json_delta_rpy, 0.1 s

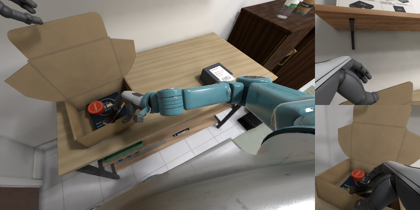R 409 -6 126, 5 59 -81, 98 12 14, 47, tips 15 16 125, 22 78 126, 4 78 126. L 599 97 406, 30 -68 -67, -95 -11 -30, 36, tips 15 -22 124, 21 -72 125, 4 -72 125. Base. Camera 138 -30 534, 50 -24 -83, -42 -91 0

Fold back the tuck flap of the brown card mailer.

{"right": {"position": {"x": 0.0, "y": -0.1, "z": -9.0}, "rotation": {"roll": -0.2, "pitch": 0.1, "yaw": 0.0}, "grip": 0.37, "thumb": {"thumb_x": 0.0, "thumb_y": 3.4, "thumb_z": 0.0}, "index": {"index_x": 0.0, "index_y": -3.0, "index_z": 0.0}, "middle": {"middle_x": 0.0, "middle_y": -3.0, "middle_z": 0.0}}, "left": {"position": {"x": 0.1, "y": 0.1, "z": -9.0}, "rotation": {"roll": 0.2, "pitch": -0.1, "yaw": 0.2}, "grip": 0.28, "thumb": {"thumb_x": 0.0, "thumb_y": -2.6, "thumb_z": 0.0}, "index": {"index_x": 0.0, "index_y": 2.6, "index_z": 0.0}, "middle": {"middle_x": 0.0, "middle_y": 2.5, "middle_z": 0.0}}}
